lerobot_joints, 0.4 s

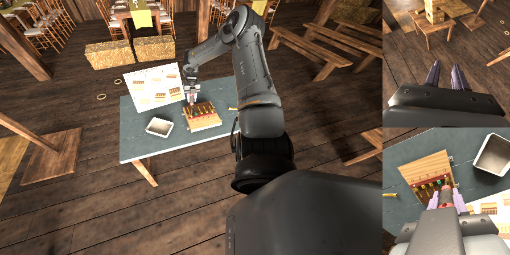R joints -17 120 -37 82 -35 35 -15, 289 -736 227, 0 0 -100, 94 34 0, 33. L joints 98 109 -131 75 -14 39 -119, 335 726 171, 76 -21 -62, -27 -96 0, 30. Torso joints 545. Head -80 53. Camera 173 -73 820, 11 -59 -80, -98 -18 0
{"right_j1.pos": -17.5, "right_j2.pos": 119.5, "right_j3.pos": -37.4, "right_j4.pos": 82.4, "right_j5.pos": -35.1, "right_j6.pos": 34.6, "right_j7.pos": -15.4, "right_grip.pos": 35, "left_j1.pos": 98.2, "left_j2.pos": 109.2, "left_j3.pos": -130.6, "left_j4.pos": 75.2, "left_j5.pos": -13.7, "left_j6.pos": 39.3, "left_j7.pos": -119.1, "left_grip.pos": 32, "t1.pos": 544.7, "pan.pos": -79.9, "tilt.pos": 53.1}

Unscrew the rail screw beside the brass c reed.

{"right_j1.pos": -22.4, "right_j2.pos": 117.5, "right_j3.pos": -35.4, "right_j4.pos": 80.5, "right_j5.pos": -32.3, "right_j6.pos": 33.6, "right_j7.pos": -15.6, "right_grip.pos": 0, "left_j1.pos": 98.3, "left_j2.pos": 109.2, "left_j3.pos": -130.8, "left_j4.pos": 75.2, "left_j5.pos": -13.5, "left_j6.pos": 39.2, "left_j7.pos": -119.1, "left_grip.pos": 32, "t1.pos": 545.2, "pan.pos": -79.8, "tilt.pos": 53.1}
